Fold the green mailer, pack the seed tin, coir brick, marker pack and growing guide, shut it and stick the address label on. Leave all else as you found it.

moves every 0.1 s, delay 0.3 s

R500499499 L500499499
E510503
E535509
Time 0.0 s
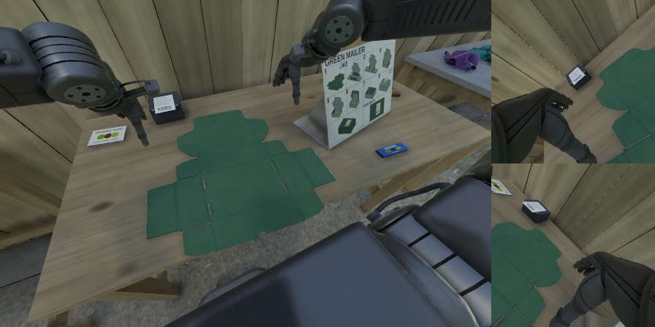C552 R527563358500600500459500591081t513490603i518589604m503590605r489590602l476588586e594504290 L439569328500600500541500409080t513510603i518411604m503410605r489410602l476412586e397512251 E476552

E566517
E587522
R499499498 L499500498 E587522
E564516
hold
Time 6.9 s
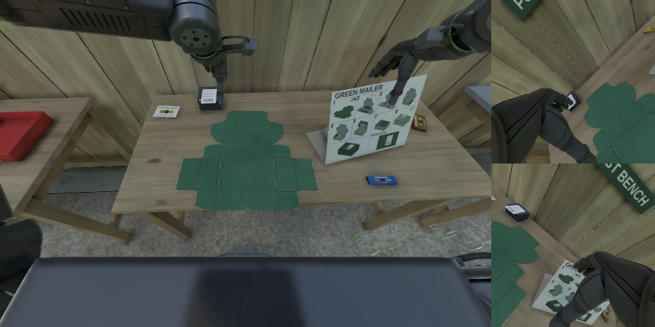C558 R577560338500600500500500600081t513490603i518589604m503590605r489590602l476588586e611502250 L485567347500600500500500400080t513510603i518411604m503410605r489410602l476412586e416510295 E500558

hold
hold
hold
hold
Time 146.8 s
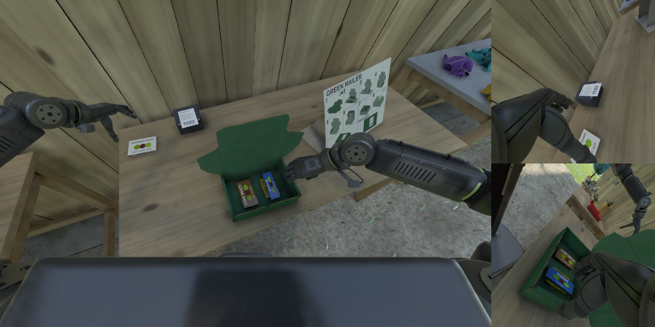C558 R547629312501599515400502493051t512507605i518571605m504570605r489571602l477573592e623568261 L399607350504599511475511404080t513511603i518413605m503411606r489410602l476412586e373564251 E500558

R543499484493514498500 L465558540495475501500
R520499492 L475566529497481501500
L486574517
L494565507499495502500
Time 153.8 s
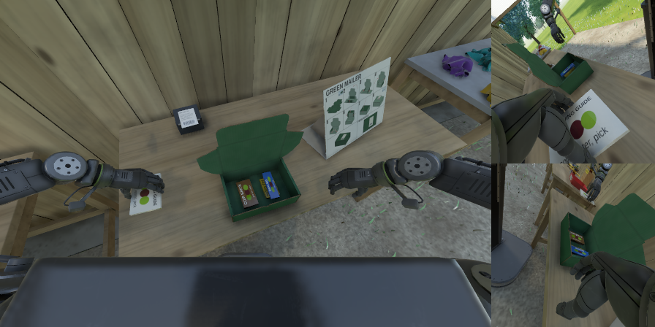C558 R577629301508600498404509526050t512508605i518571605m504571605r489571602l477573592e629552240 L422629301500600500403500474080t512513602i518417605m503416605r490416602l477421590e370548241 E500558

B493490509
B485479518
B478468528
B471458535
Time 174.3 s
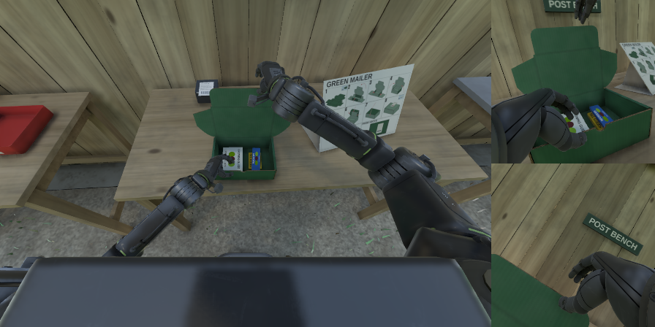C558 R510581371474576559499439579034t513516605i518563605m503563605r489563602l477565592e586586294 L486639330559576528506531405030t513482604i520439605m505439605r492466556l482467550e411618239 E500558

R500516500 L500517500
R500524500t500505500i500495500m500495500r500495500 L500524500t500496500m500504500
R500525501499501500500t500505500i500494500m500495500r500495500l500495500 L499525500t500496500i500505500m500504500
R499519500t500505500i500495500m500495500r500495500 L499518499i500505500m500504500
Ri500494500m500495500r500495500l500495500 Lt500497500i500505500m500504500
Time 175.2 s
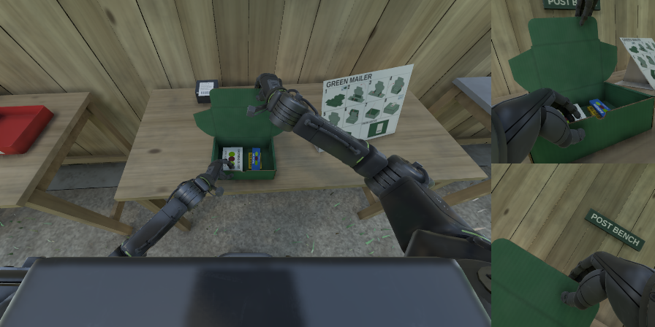C558 R510589371474577559500439579018t513524605i518554606m503555605r489555602l477557592e586591292 L486646331558576528505531405016t513476604i520448605m505446605r492466555l483467549e413619238 E500558

R499499500t500501500i500499500m500495500r500495500l500495500 Lt500496500i500505500m500505500
Ri500499499m500495500r500495500l500495500 Lt500496500i500505500m500505500
Rt500506498i500494498m500499499r500493500l500493500 Lt500498499i500501499m500500499
R499500499502500500500t501513496i499490498m500499499l500498500 Lt500492497i499504498m500502498r500500499l499500500
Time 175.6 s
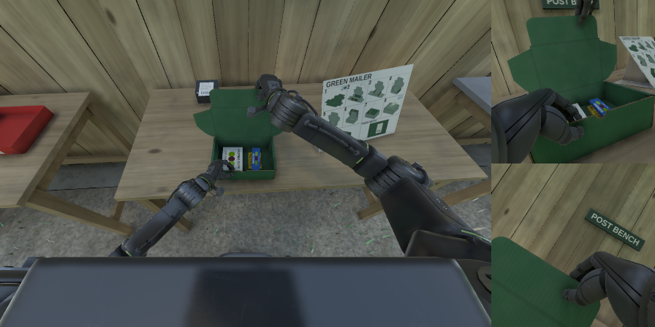C558 R510590372474577559499439579007t513529605i518549606m503548605r489548602l477550592e586591292 L485646331557577528505531405006t513472604i520454606m505453605r492466555l483467549e413620239 E500558

R499502493510500500500t502520493i499488496m500498498l501498499 Lt501486495i498506497m499504497r500500498l500500498
R500505486520500501500t502522491l501497499e505521479 Lt502483493i497508496m499506497r500500498
R500508480529500501500i499488495r501497499l501499499e505530470 Lt501483494r500500498l500500498
R500511478533500501500t502520492e503535464 Lt501483493m500504498r500500498l500500498
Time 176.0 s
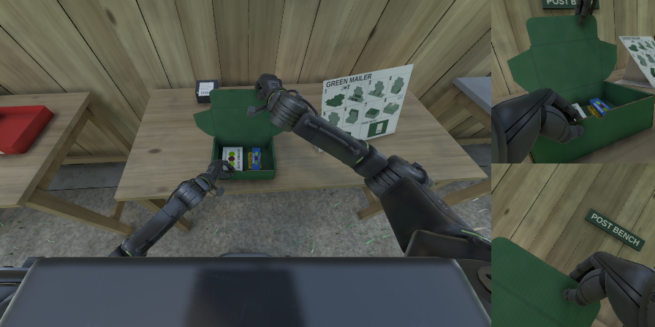C558 R510589372474577559499439579005t512529605i518547606m503544605r489541603l476546593e586591293 L485646331557577528505531405001t513470604i520456605m505456604r492466555l483467549e413620239 E500558

R500518481534500500500l501498499e496538462 Lr500500498
R500526485534501500500m500498499r501497498l500498499e491537463 Lr500500498l499500498
R500537487533501500500e487533467 Lr500500498l499500498
R499545488532500500500e484526476 Lr500500498
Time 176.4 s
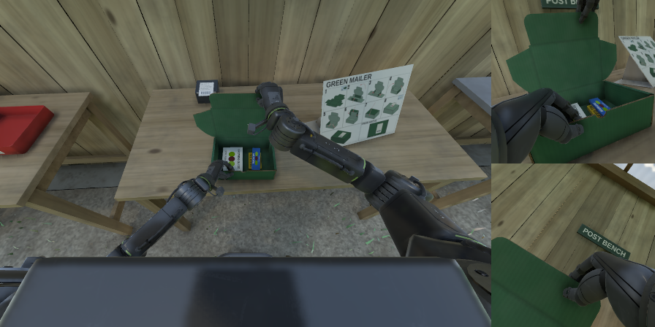C558 R510590367473559576500421561002t513531605i518547606m503544604r489541603l477547592e587598285 L486646331557577528504531405000t513470604i519458604m505459603r492465552l483466547e413619239 E500558

R499549492531499500500t500515494m501496498r501493497e481518489
R499547496527499500500 Lt500483494i499507498r500500498l499500499
R498535499519499500500m500494497r502491495
R498520500510499500500i499493497m500495498r503490495l500501500
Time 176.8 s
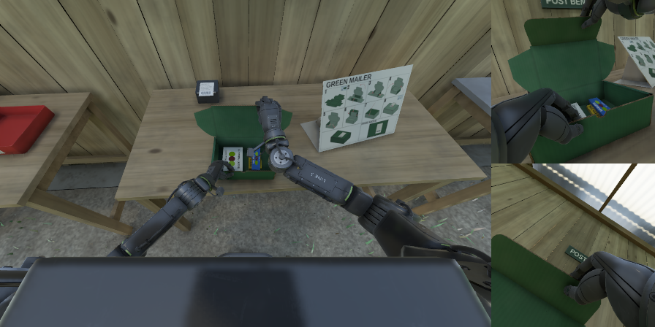C558 R510598364475528593500404529000t514534604i518545606m503545605r489544604l477547591e585609275 L486647331558577527504531405000t514469604i519458604m505459603r492465550l482465545e413619240 E500558

R499509500
Rr502491496 Lr499499499
R499504501
hold
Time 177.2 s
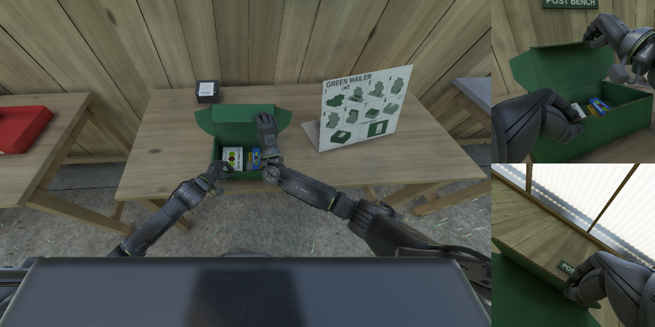C558 R510608362474504597500400504000t512532604i518543605m503545604r488545604l477545591e579611275 L486646331558577527504531405000t514469604i519458605m505459603r492465549l482464545e413619239 E500558

hold
hold
R499498499496499500500i500494498m500495497r502490495l500501500
R499492497494499500500
R500487495492499501500
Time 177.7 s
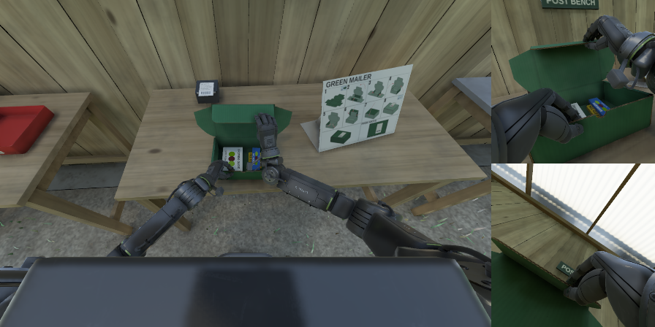C558 R510609362474502597500400502000t512532604i517543605m504545605r488545604l477546591e578611275 L486646331558577527504531405000t513469604i519458605m505459603r491465548l482464545e413619240 E500558

R500484494491499501500
R500483494490500501500
R499482495490500500500
R499482496490500500500
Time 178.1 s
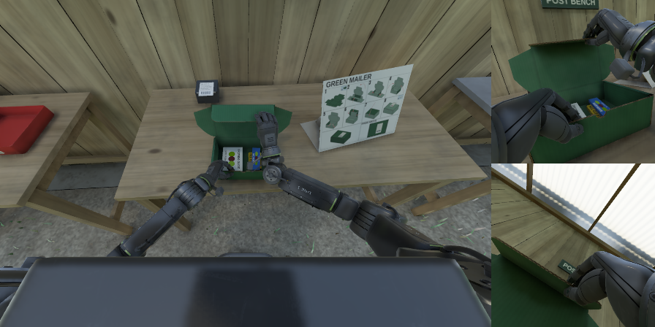C558 R510606361474508596500400508000t512532604i518543605m503544604r488544603l478547591e580611274 L486646331558577527504531405000t513469604i519458605m505459603r491465548l482464545e412619239 E500558

R500481493490500500500i499495498l500501500
R503480475
R510480454
R523488440
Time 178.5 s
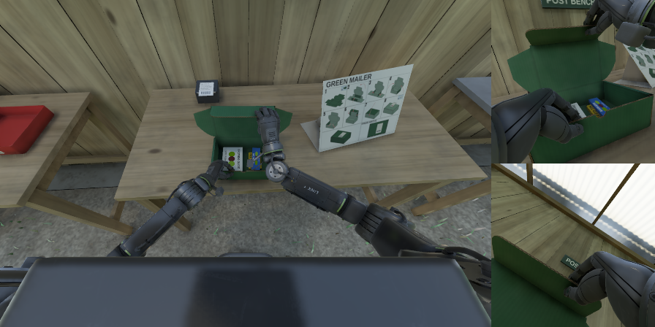C558 R510601360474519595499402519000t512533604i518543605m503544603r488543602l477547591e583611272 L486646331558577527504531405000t513469604i519458605m505459603r491465548l482464544e412619239 E500558

R535497440500500501500
R532503457 Lt499483493i499505497r500499499l500501499
R522503476t496515494l500501501
Li500503499
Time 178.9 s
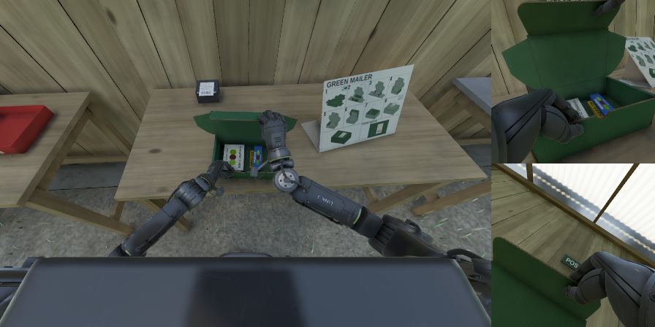C558 R512596348474523594499403524000t514533604i517544605m503544604r488542602l477548591e590612264 L486647330558577527504531405000t514470604i519458605m505458603r491465548l482464544e413619239 E500558

Rt494515494 Li500502499
hold
Rt493515494i500494498r502492496l500499500
R504500506498500500500e502496505
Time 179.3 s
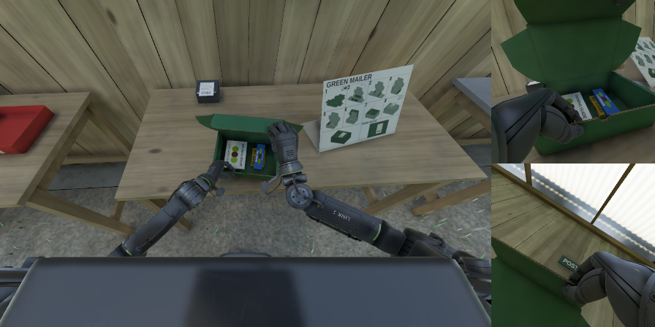C558 R519596338473523593499403524000t516533604i517544605m503544604r489543602l477549592e598609256 L486647331558577527504531405000t513471604i519460604m505458603r492464548l482464544e413619240 E500558

R500498515493498500500e501495513 Li499501500
R497497525489496500500i500495498l500499500
R497497531486495500500t494516493 Lt500481493
R498498530486495500500r503491495 Lt500482493i499503499
R497500526488496500500l500499500
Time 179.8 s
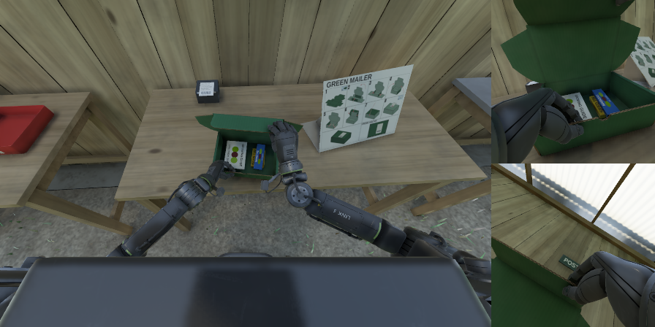C558 R519596339472525593499403526000t514532604i517544606m503544604r489542602l477548592e598609257 L486647331558577527504531405000t513470604i519459604m505458603r492464548l482464544e413619239 E500558

R496500521490497500500t496515494r502492496 Li499504498m499505497
R496501518492498501500r501493496 Li499505498m499506497
R497501517492498501500 Lt500484494
R497502517493498501500l500499500 Lt500485494
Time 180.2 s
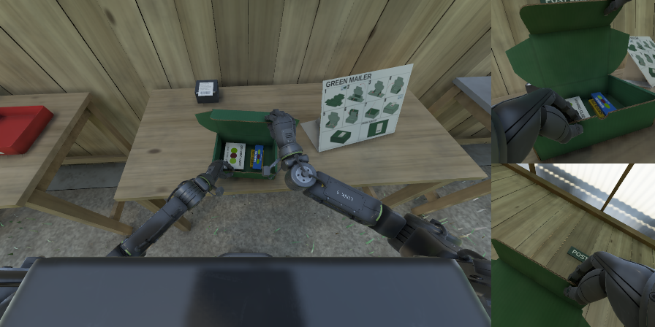C558 R517596348468539586497408540000t513533604i518544605m503544603r490542602l477547592e597606264 L485647331558577527504531405000t513469604i519458605m505457604r492464548l482464544e412619239 E500558

R497502517493497500500
R496503517493497500500
R497502514494498500500 Li499507497l500501499
Rr500494496l501499500
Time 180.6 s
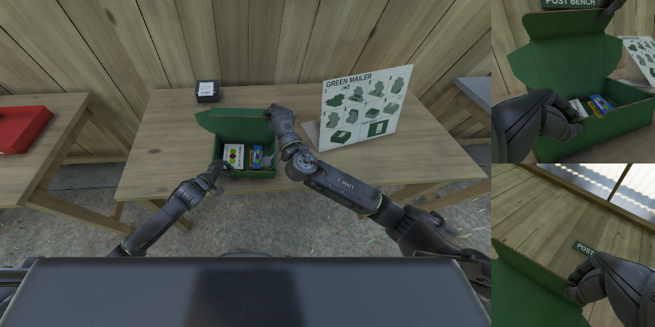C558 R516596354465546582496412548000t513532604i518544605m503544603r490543602l477546592e597604268 L485646331557577528504531405000t513468604i519457605m504457604r492464547l482464544e412619239 E500558

hold
R498500501499500500500
R499500500
hold
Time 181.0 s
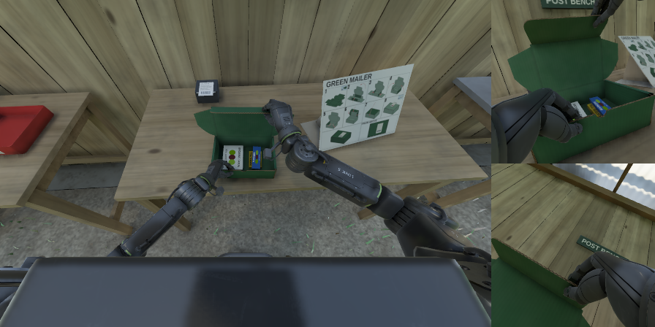C558 R516597358463551578495415553000t513532604i518544605m503544603r490542602l477545592e596602272 L485646331557577528504531405000t513468604i520456605m504457604r492464547l482464544e413619239 E500558

hold
Rt497511496i500497499r501496498l500499500 Lt500489496i498505498m500505497
Rt499504499i500499500m500499500r501499499l500499500 Lt500496499i499502499m500502499l500501500
Rt500499500i500501500m500501500r500501500l500501500 Lt500501500i500499500m500499500l500500501
Rt500499500i500501500m500501500r500501500l500502500 Lt500501500m500499500l500499500
Rt500498500i500502500m500502500r500502500l500503500 Lt500502500i500498500m500498500l499500500
Rt500498500i500503500m500503500r500502500l500504500 Lt500502500i500498500m500498500l500501500
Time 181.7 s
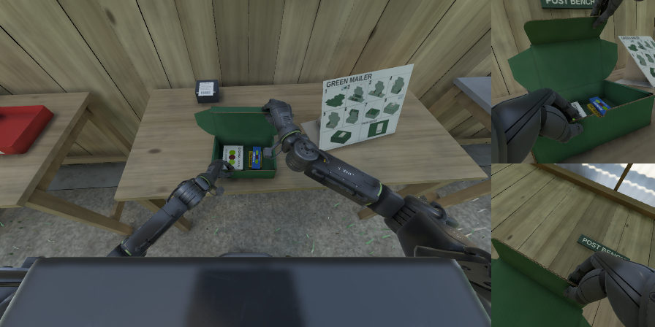C558 R516597359463552577494416554000t512532604i518544606m503544603r489543601l477544592e597601272 L485646331557577528504531405000t513468604i520456605m504457604r492464547l482464543e413619239 E500558

Rt500495499i500507499m500506500r500507500l499507500 Lt500506500i500493500m500493500r500501501l500502501
Rt500490500i500512500m500512501r500511500l500513500 Lt500511500i500487500m500487501r500502503l500502502
Rt500487500i500515500m500515501r500515501l500512500 Lt500513500i500485500m501485501r500503504l499502504
Rm500511501l500509500 Lt500509500m501489501r500501505l499503507
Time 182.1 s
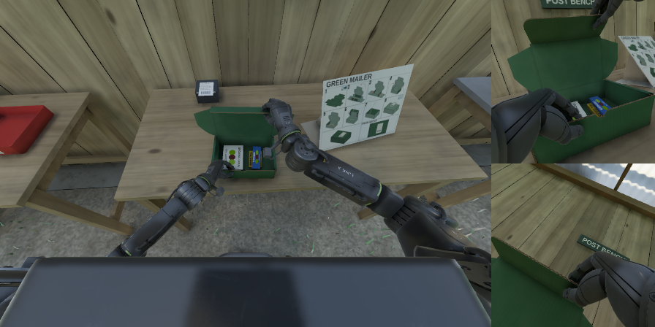C558 R516598359463552577495416554005t512530605i518547606m503547604r489546601l477547592e597602272 L485646331557577528504531405004t513471604i520453606m504454604r492464547l482464543e413619239 E500558

Rr500508500l500507500 Lm501494500l499503507
Rl500505500 Lr500500502l499502506
Lr500500502l499501504
Lr500500502
